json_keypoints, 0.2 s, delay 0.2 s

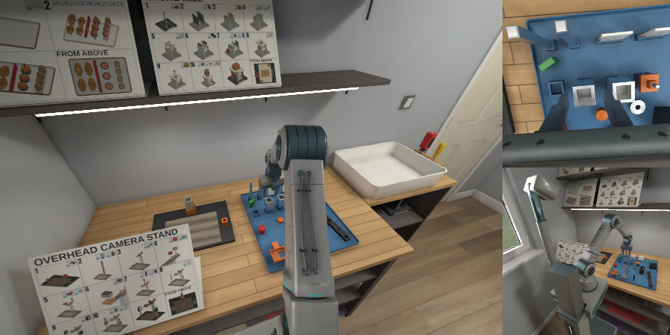R 628 -162 125, 14 -1 -99, 0 -100 0, 50. Base. Camera 7 124 775, 77 -24 -59, -30 -96 0
{"arm": {"points": [611.2, -161.0, 244.2, 628.0, -126.8, 125.2, 627.9, -196.4, 125.5]}, "base": [0.0, 0.0, 0.000]}

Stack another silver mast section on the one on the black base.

{"arm": {"points": [609.1, -157.0, 218.1, 625.7, -122.6, 99.1, 626.2, -192.3, 99.5]}}
